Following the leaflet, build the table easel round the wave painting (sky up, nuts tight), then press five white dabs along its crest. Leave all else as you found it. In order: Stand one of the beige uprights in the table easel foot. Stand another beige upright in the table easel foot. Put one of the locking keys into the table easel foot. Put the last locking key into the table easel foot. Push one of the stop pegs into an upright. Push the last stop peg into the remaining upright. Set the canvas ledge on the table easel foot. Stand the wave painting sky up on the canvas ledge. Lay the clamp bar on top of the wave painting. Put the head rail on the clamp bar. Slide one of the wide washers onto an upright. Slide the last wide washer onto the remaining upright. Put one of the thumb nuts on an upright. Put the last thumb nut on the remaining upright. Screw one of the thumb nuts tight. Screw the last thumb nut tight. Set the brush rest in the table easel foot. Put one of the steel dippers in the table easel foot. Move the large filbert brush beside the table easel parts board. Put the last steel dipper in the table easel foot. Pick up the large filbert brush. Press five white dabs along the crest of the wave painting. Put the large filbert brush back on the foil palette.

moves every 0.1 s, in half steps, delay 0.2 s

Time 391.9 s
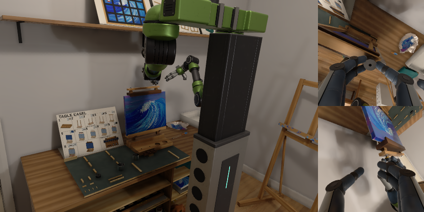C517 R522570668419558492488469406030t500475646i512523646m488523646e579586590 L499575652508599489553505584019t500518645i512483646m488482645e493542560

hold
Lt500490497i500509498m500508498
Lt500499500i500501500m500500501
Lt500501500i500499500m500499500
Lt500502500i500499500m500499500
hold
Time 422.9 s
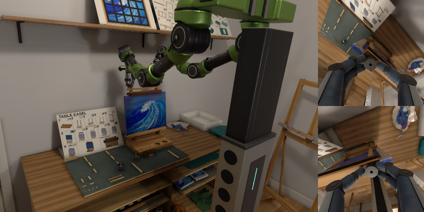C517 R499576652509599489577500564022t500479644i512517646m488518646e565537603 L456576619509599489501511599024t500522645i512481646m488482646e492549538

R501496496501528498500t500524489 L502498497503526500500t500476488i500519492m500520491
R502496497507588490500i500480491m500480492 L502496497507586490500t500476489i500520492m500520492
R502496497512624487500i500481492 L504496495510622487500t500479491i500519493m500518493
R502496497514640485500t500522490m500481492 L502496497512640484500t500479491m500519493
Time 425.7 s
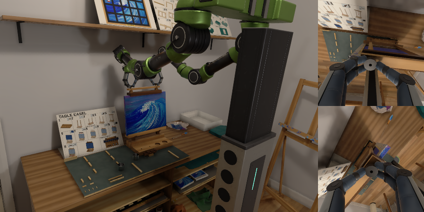C517 R499576652509599488597489479018t500481643i512517645m488516645e567550595 L456576619509599489578500562019t500519643i512482645m488484646e485537543

R502496497504546495500t500499500i500499500m500499500 L504496495504546495500t500499500i500501500m500501500
Rt500499500i500501500m500501500 L505496496504540495500t500501500i500499500m500499500
R501498498502498501500t500499500i500502500m500502500 L504498498500498500500t500501500i500498500m500498500
R502498497495438506500 L504498498495438506500t500501499
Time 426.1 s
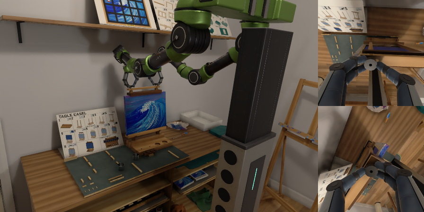C517 R499576651509599488592488463022t500479644i512518646m488518646e567551593 L456576619508599489588498548022t500520644i512481646m488482646e484532544

R502498497492390511500 L501500498490394513500
R502498497488366516500 L502500497489368514500m500501499
R504498498487356518500t500501499i500499499 L502498497490358517500
R502498497487362518500t500506499i500494499m500494499 L501498498491364516500t500504502i500499501m500499501
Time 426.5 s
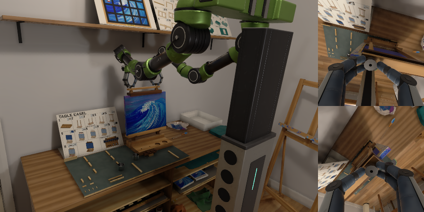C517 R499576651510599489598492521024t500479644i512520646m488519646e567546598 L456576619508599488547507588024t500522643i512480646m488481646e487542541

R502496497488378516500t500516494i500486495m500486495 L503498500492378514500t500494499i500507498m500507498
Rt500524489i500479492m500480492 Lt500483494i500515495m500515495
R501496496498492503500 L504498498500492503500t500475489i500521492m500521492
R502496497505560494500t500523490i500480492 L502496497504560495500
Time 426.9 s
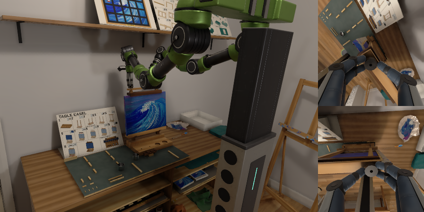C517 R499576651509599489567502574018t500481643i512518645m488516645e563532604 L456576619509599489487512598020t500520643i512482645m488483645e494551538

R502496497508610489500m500482493 L502496497508608489500t500477490i500520492m500519492
R502496497511634486500 L502496497512632484500
R501496496514644485500 L502496497513642482500
R500496497512638487500t500512496i500489497m500491497 L502496497515638484500t500489496i500510497m500510497
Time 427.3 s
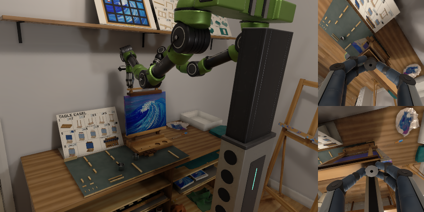C517 R500576652510599489594495534018t500482643i512518645m488516645e566542600 L456576619508599488534509594018t500519643i512483645m488484645e490546539

R501496498511624488500t500500499i500499500m500500499 L505496496512624484500t500501500i500501500m500501500
R501496498508576493500t500499500i500501500m500501500 L505496496508576489500t500502500i500499500m500499500
R501498498503508500500t500499500i500501500m500501500 L504496498502508497500i500499500m500499500
R502498497497440508500 L502498497496442505500
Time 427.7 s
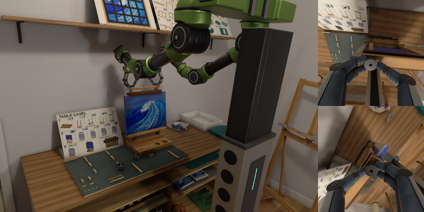C517 R499576652509599488592487462022t500479643i512519646m488518646e567551594 L456576619508599489588499548023t500521643i512481646m488483646e484533544

R502498497492392511500 L501498498492394511500
R502496497488366516500t500501499 L502498497489368514500m500501499
R502498497487356518500m500500499 L504498498488358516500
R502496497487362518500t500502500i500496499m500498499 L503498500491364516500t500500501i500502500m500502500
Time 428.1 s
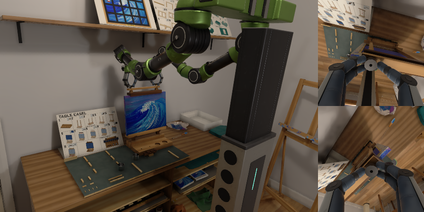C517 R499576651510599489598492520023t500479643i512520646m488518646e567546598 L456576619508599488547507588024t500522643i512481646m488482646e487543540

R504496495488376516500t500512497i500488496m500489497 L503498500492378514500t500489497i500510497m500510497
R502496494492424511500t500522492i500481493m500482494 Lt500479492i500518493m500517494
R501496496498492503500t500523490i500479492m500481493 L504498498500492503500t500477490i500519492m500520492
R500498497505560494500t500523490i500478492 L502498497505560494500t500477489i500520492m500521491
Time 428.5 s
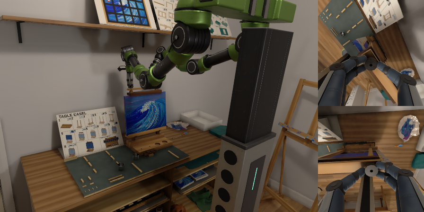C517 R500576651509599489567502574018t500481643i512519646m488515645e563532604 L456576619509599489487512598019t500519643i512483645m488484645e494551538

R501498498510608487500i500478491m500482493 L502498497508608489500t500478490
R502498497511634486500 L502498497512632484500m500520492
R502498497514644485500m500483493 L502498497513642482500
R501498498512638487500t500512496i500489497m500491497 L502498497513636482500t500488496i500510497m500510497
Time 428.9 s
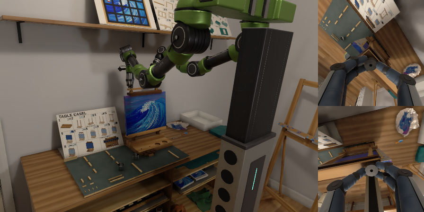C517 R500576652510599489594494534018t500482643i512519646m488514645e566542600 L456576619508599488534509593018t500519643i512484645m488484645e490546539

R501498498511624488500t500501500i500499500m500500499 L504496498512622484500t500500499i500501500m500501500
Rt500499500i500501500m500502500 Lt500502500i500499500m500499500
R501498496502508501500t500498500i500502500m500502500 L504498498502508497500i500499500m500499500
R501498496495440506500 L502498497495440506500
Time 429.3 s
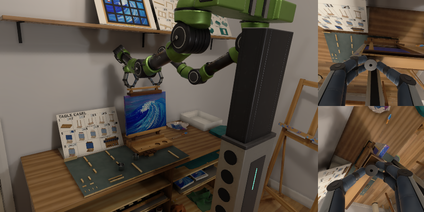C517 R499576652508599488592488462022t500479644i512520646m488517645e567551594 L456576619508599489588498547022t500522643i512482646m488483646e484532545

R502498497492390511500 L502500497492392511500
R502496497488366516500 L502498497489368514500i500500499
R502498497487356518500 L504498498490358517500m500500499
R501496496487362518500t500501500i500497499m500499500 L503498500491364516500t500495499i500506498m500506498
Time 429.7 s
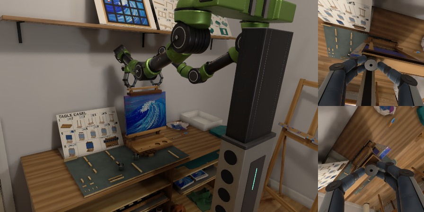C517 R500576651510599489599491510024t500478644i512521647m488517646e567546598 L456576619508599488556505583024t500522643i512482646m488482646e487542540

R502496497488376516500t500512496i500488496m500491497 L503498500492378514500t500485495i500514496m500514495
R501496496492424511500t500521491i500481493m500483494 Lt500476490i500521492m500520492
R501496496498492503500t500524489i500479492m500481492 L501498498500492503500i500519493
R501496496505560494500i500478492 L504498498505560496500t500477490i500519493m500519493
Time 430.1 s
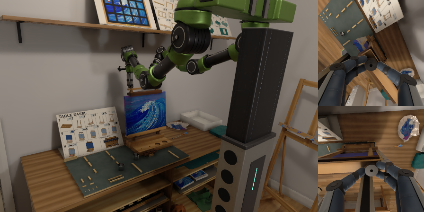C517 R500576651509599489567502574018t500482643i512519646m488515645e563532604 L456576619509599489487512598019t500520643i512484645m488484645e494551538

R502496497510610487500 L502498497508608489500t500483493i500515495m500515495
R501496498511634486500t500522490m500483493 L504498495511632486500t500485495i500513496m500513496
R501496498512644487500 L502498497513642482500t500484494i500514495m500514495
R501496498512638487500t500512496i500489496m500491497 L504498498513636482500t500492498i500508498m500507498
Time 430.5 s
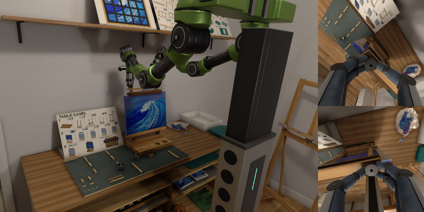C517 R500576651510599489594494534017t500482643i512519646m488514645e566542600 L456576619507599488534509593019t500520643i512484646m488484646e490546539

R501496498511624488500t500501500i500499500m500501500 L504498498513622482500t500499500i500501500m500501500
R501496498508576493500t500499500i500502500m500502500 Lt500501500i500499500m500499500
R501498498502508501500t500499500 L505498496502508497500t500501500i500499500m500499500
R502498497497440508500t500500499 L502498497495440506500
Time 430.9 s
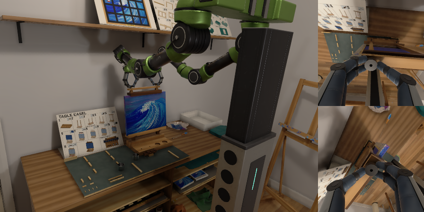C517 R499576652509599488592488464021t500480644i512520646m488516646e567551594 L456576619508599489587498549022t500522644i512482646m488483646e484532544

R504498495492392511500 L502500497490392513500
R502496497489366514500 L502498497488368516500t500500499i500500499
R502498497487356518500 L503498500490358517500t500499499m500500499
R501498496486360519500t500496502m500502501 L503498500491364516500t500495500i500505499m500505499
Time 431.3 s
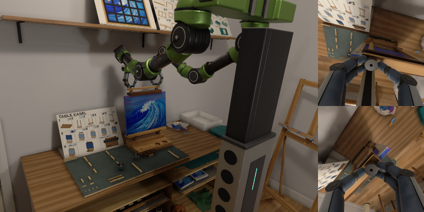C517 R500576651510599489599491509023t500479643i512521646m488516645e567547597 L456576619508599488556506582024t500523644i512482646m488482646e488543540

R502498497487374518500t500506499i500492498m500495499 L503498500492378514500t500486496i500513496m500512496
R501496496492422511500t500516495i500484495m500487496 Lt500477491i500520493m500520493
R501496496498492503500t500524489i500479492m500481492 L501498498500492503500t500477489i500520492m500520492
R501496496505560494500t500522490 L501498498506560495500t500476490i500520492
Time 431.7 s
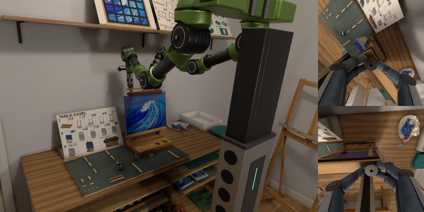C517 R500576652509599489569502573020t500480643i512519646m488515645e563532605 L456576619509599489489512599019t500520644i512484645m488484645e494551538

R501496496510608487500t500523490i500478492m500482493 L502498497508608489500t500477490m500519492
R501496496511634486500t500517494i500482494m500486495 L502498497512632484500
R500496497511644486500t500514495i500485495m500489496 L502498497513642482500
R501498498512638487500t500508498i500492498m500494498 L502498497513638482500t500488496i500511497m500510497
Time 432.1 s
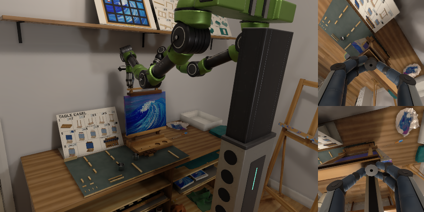C517 R500576651510599489594494534018t500481643i512519646m488514645e566543600 L456576619507599488534509594018t500520643i512484645m488485645e490546539

R501498498511624488500t500501500i500500499m500500499 L504498498512624484500t500500501i500501500m500501500
R501498498509594492500t500499500i500502500m500502500 L505496496510592487500t500502500i500499500m500499500
R501498498506554495500t500499499 L505498496507554490500i500498500m500498500
Ri500501500 L505498496
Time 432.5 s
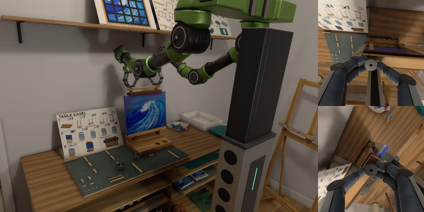C517 R499576652508599488590487458022t500479644i512520646m488516646e567551593 L456576619508599489590498543023t500522644i512482646m488483646e484532545

hold
R502498497500502500500
Li500501499m500501499
Rm500499499
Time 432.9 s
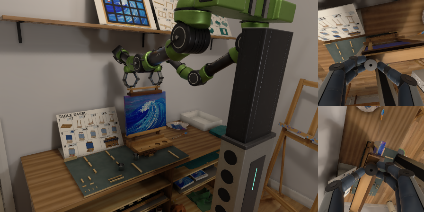C517 R499576652508599489587487453023t500478643i512521646m488516646e567552592 L456576619509599489592496538024t500522643i512481646m488482646e483529546

Rt500501499m500500499
hold
Rt500502500
Rt500502500
hold
Li500502500
Lm500502500
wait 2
R506498499498468503500 L507496498496468505500i500501499
R509498502495434506500m500499500 L507498498494436508500
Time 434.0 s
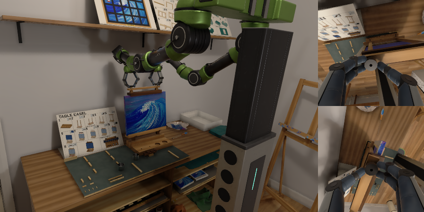C517 R499576652508599488587487453023t500479643i512521646m488517645e567552592 L456576619509599489592496539023t500522643i512482646m488482646e483529546

R509498502492396511500 L507498498490398513500
R506498499489374514500 L506498499489374514500m500502499
R506498499487360518500 L506498499488360516500
R504498498486356519500t500496502i500497500m500504502 L506498499491358516500t500500501i500501500m500503499
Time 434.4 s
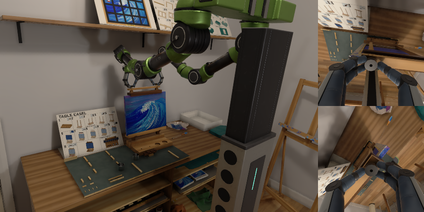C517 R500576652510599489599491509022t500479643i512521646m488516645e567548597 L456576619508599488556506583023t500522643i512482645m488482646e487541541

R504496498485368516500t500501501m500499501 L503498500491370516500t500489497i500508498m500510497
R502496497488392513500t500512496i500489496m500491497 L503498500493396512500t500479492i500516495m500517494
R502496494495458506500t500524490i500482493m500482493 L503498500498458506500t500476490i500519493m500519493
R502496494501526498500 L504498498503526500500t500477490i500520492m500520492
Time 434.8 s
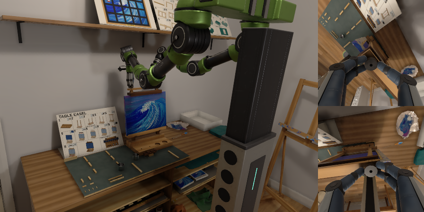C517 R500577652509599489569501573020t500479644i512518645m488516645e564533604 L457576619509599489489512599019t500520643i512483645m488484645e494551538

R502496497507588490500t500516494i500487495m500487495 L502498497506588492500
R504496498510622487500i500486495 L504498495510622487500
R504496498514640485500 L504498498512638484500
R501496498514644485500t500512496i500490497m500490497 L504498498513642482500t500483493i500515494m500514495
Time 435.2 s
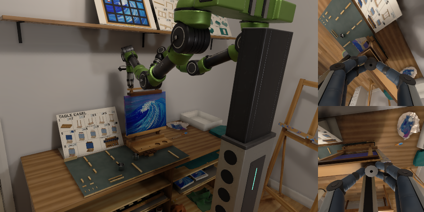C517 R500577652510599489590496543019t500480644i512518645m488515645e566541601 L457576619507599488525510596018t500519643i512483645m488485645e491548539

R501496498512632487500t500504499i500497499m500497499 L504498498513630482500t500494498i500505498m500505498
R501496498510606490500t500499500i500501500m500501500 L504496498512604484500t500501500i500499500m500499500
R501496498504542498500t500499500i500502500m500502500 L504498498506540492500t500502500i500498500m500499500
R501498498499474504500 L504498498499474502500
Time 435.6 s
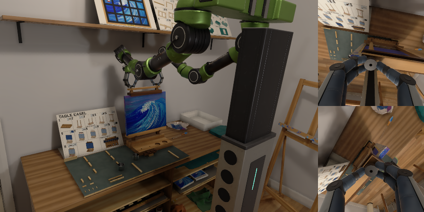C517 R500576652509599488594488469021t500479644i512518646m488516646e568551594 L457576619508599488585499553021t500520643i512482645m488483646e485534544

R504498498493412510500 L504498498493414510500
R505498496490376513500 L504498498489378514500i500501500
R505498496488360516500 L503498500488360516500
R502498497486356519500t500497501i500498501m500502501 L503498500490358517500t500500502i500498501m500499500
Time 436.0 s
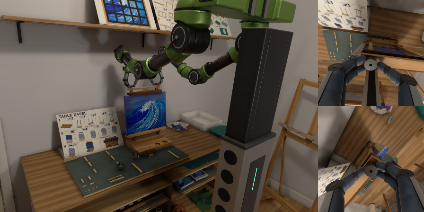C517 R500576652510599489599490499024t500478644i512520646m488518646e568548597 L457576619508599488565504576024t500522643i512480646m488482646e487541541

R502496497487368518500t500503500i500498500m500497500 L503498500491370516500t500504502i500498501
R502496494486394515500t500514495i500490497m500489496 L503498500493396512500t500493498i500506498m500507498
R502496494495458506500t500525489i500482493m500481492 L501498498498458506500t500481492i500516494m500516494
R502496494501526498500m500482492 L501498498503526500500t500474488i500522492m500521492
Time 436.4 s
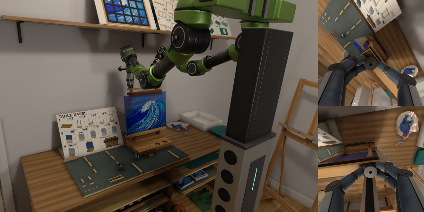C517 R500577652509599489569502573020t500479644i512517645m488517646e564534604 L457576619509599489489512599022t500521644i512481646m488484645e494550538

R502496497507588490500t500517494i500489496m500485495 L502496497508586493500t500480491i500519493m500517493
R502496497511624486500 L504496495511622488500t500486495i500515495m500512496
R502496497512640484500t500517494i500488496m500484495 L502496497514640485500t500483494i500517494m500513495
R502496497514644485500t500514495i500490497m500487496 L502496497513644482500t500486495i500514495m500511496
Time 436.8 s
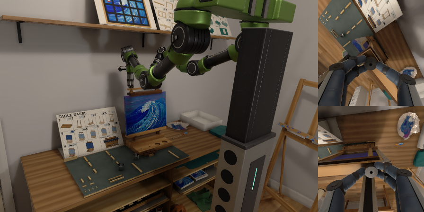C517 R500577652510599489590496543019t500480644i512516645m488517646e566541601 L457577619508599488524510597018t500519643i512481646m488486645e491548539

R501496498514632488500t500505498i500497499m500496498 L504496498513632482500t500495499i500505499m500504499
R500496500512606491500t500499500i500501500m500501500 L504496498512606484500t500501500i500499500m500499500
R500498497504542498500t500498500i500502500m500502500 L504496498506542492500t500502500i500498500m500499500
R501498498498474503500 L504496498499474502500
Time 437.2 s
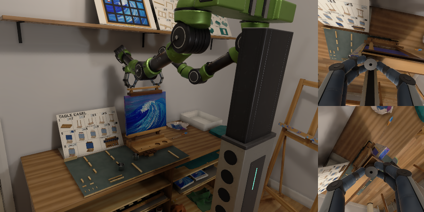C517 R500576652509599488594488469021t500479644i512517646m488518646e568551594 L457576619508599489584500553021t500520644i512480646m488485646e485535544

R504498495493412510500 L503498500493414510500
R504498495490376513500 L503498500489378514500
R502498497487360518500 L503498500488362516500t500499499
R502498497487356518500t500497501i500499501m500498500 L504498498489358514500t500504502i500503501m500498501
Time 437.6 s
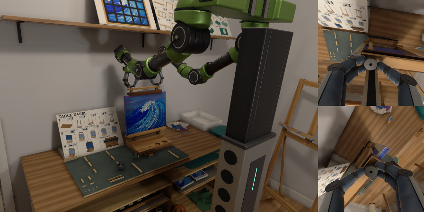C517 R500577652510599489599491510024t500477644i512518646m488519646e568548597 L457576619508599488556505583024t500522644i512479646m488483646e487541541

R502496497487368518500t500507499i500494499m500493498 L503498500492370514500
R501496496489394514500t500518493i500487495m500485494 L501498498493396512500i500499501m500499501
R501496496495458506500t500527488i500481492m500479491 L501498498498460506500t500491498i500506498m500508498
R502496497501528498500t500524489m500481492 L504498498501526498500t500480492i500514494m500516494
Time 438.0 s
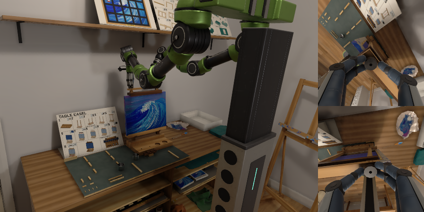C517 R500577652509599489568502573019t500479644i512516645m488516646e564534604 L457576620509599489489512599028t500525645i512480647m488481647e493550538

R502496497507588490500t500524489i500481492m500480491 L505498496506586492500t500473488i500520491m500521491
R502496497510624487500t500523490 L504498495510622487500t500478490
R502496497512640484500 L504496495514640485500t500478490i500521492m500520492
R502496497514644485500t500518493i500486495m500484494 L502496497514642481500t500483493i500516494m500514494
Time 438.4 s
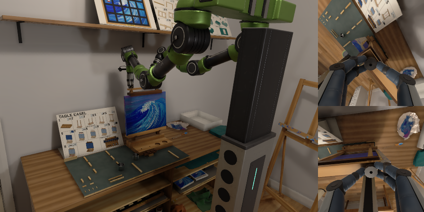C517 R500577652510599489594495534018t500480643i512515645m488516645e566541601 L457577619507599487534509593018t500519643i512482646m488486645e491548539

R501494498512632487500t500506498i500495498m500495498 L504496498513630482500t500494498i500506498m500505498
R501496498512606491500t500499500i500501500m500501500 L504496498511604486500t500501500i500499500m500499500
R500496497505542496500t500498500i500502500m500502500 L504496498505542494500t500502500i500498500m500498500
R501496498499474504500 L504496498499474502500
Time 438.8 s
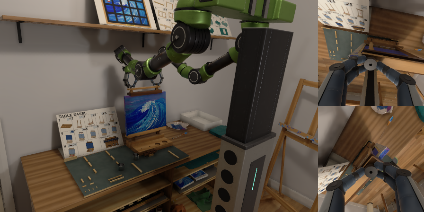C517 R500577652509599488594488469020t500479644i512516646m488517646e568551594 L457577619508599489584500554021t500520643i512481646m488484646e485535544

R502496497493412510500 L504498498493414510500
R504498498489376514500 L502498497490378513500
R502498497488360516500 L504498498489362514500
R502498497487356518500t500497502i500499501m500502501 L504498498489358514500t500504502i500503501m500499501
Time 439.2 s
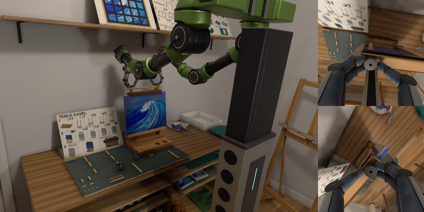C517 R500576652510599489600490499024t500477644i512518646m488518646e568548597 L457576619508599488564504576024t500522643i512479646m488482646e487541541

R504496495487368518500t500507499i500495499m500494499 L503498500491370516500t500499501i500503500m500503500
R502496494486394515500t500518493i500487495m500486495 L501498498493396512500t500487496i500511496m500511496
R502496494494458508500t500527487i500480491m500479491 L503498500498460506500t500476490i500518492m500519492
R502496497501528498500t500524489i500481492m500481492 L504498498501526498500t500476489i500519492m500519492
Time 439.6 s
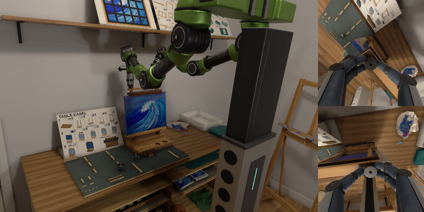C517 R500577652509599489569502573019t500479644i512515645m488516645e564534604 L457576619509599489489512599021t500520644i512482646m488484646e494551538

R502496497508588489500i500480492m500480492 L504496498507586490500t500476489i500520492m500521491
R502496497511624486500 L504496495510622487500t500477490
R502496497514640485500i500481492 L504496495514640485500m500520492
R502496497512638487500 L504496495515636484500
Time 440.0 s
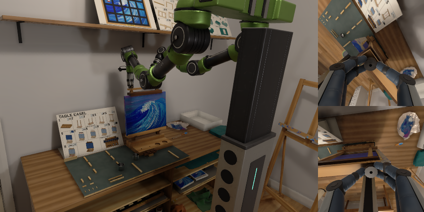C517 R500577652510599489590496543018t500480643i512515645m488516645e566541601 L457577619508599488525510596019t500519643i512483645m488484645e491548539

R501496498509600492500 L504496498511598486500
R501496498505556496500 L504496498507554490500
hold
L504496498
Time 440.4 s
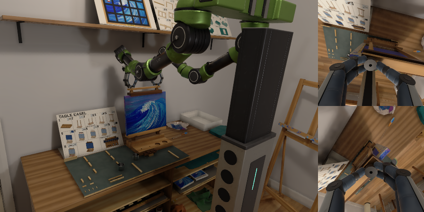C517 R500577652509599488597489480018t500480643i512515645m488516645e568550595 L457577619508599489578500563019t500519643i512483645m488484646e486538542

R502496497
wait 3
R502494497
hold
hold
R502494497504530498500t500512496i500490496m500490496 L504496498502530497500t500489496i500510497m500511497
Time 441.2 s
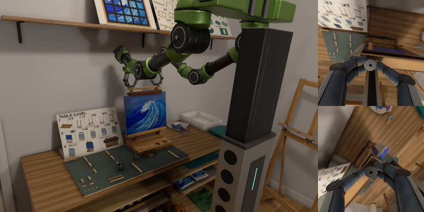C517 R500577652509599488597489479018t500480643i512515645m488516645e568550595 L457577619508599489578500562019t500519643i512482645m488484646e486537543

R502494497506552495500t500501500i500499500m500499500 L505496496505552494500t500501500i500501500m500501500
R502494497504526498500t500499500i500502500m500501500 L504496498502526497500t500501500i500499500m500499500
R501496498498470503500t500499500i500502500m500502500 L504498498498470503500t500502500i500499500m500498500
R502496497493412510500 L502498497493412510500
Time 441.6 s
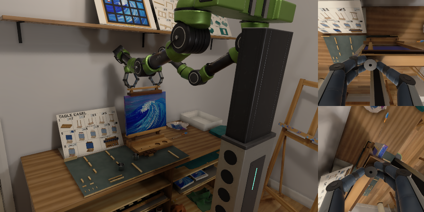C517 R500576652509599489592488464022t500478644i512517646m488518646e568551593 L457576619508599489587498549023t500521644i512480646m488482646e484532545

R502498497489378514500t500500499 L502498497489378514500i500500499m500500499
R502498497487360518500 L502498497490362517500
R502498497486358519500t500497502i500502501m500502501 L504498498490360517500t500503502i500499501m500501500
R502496497487368518500t500507499i500494499m500494499 L503498500491370516500t500493498i500507498m500507498
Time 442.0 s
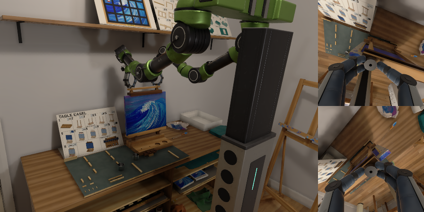C517 R500576652510599489595494531024t500477643i512518646m488519646e567545599 L457576619508599488538508592024t500522644i512480646m488481646e489544540

R504496495489394514500t500518494i500486495m500486495 L503498500493396512500t500482493i500516495m500515495
R501496496495458506500t500527488i500480492m500479492 L501498498498458506500t500475489i500521492m500520492
R502496497501528498500t500524489i500481492m500482492 L502498497504526498500i500520492
R502496497507588490500t500524489i500480491m500481492 L504498495507588490500t500477490i500521492m500518493
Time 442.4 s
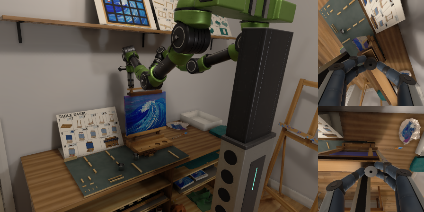C517 R500576652509599489567502574019t500480644i512516646m488516645e564532605 L457576620508599489487513598019t500519643i512482646m488485645e494551538

R502496497511624486500t500523490i500480492 L504498495511622486500
R502496497512640484500i500481492 L502498497512640484500
R500496497514644485500t500517493i500485495m500486495 L502498497513642482500t500483493i500517494m500513495
R501496498512632487500t500506498i500495498m500495498 L504498498513630482500t500494498i500506498m500505498
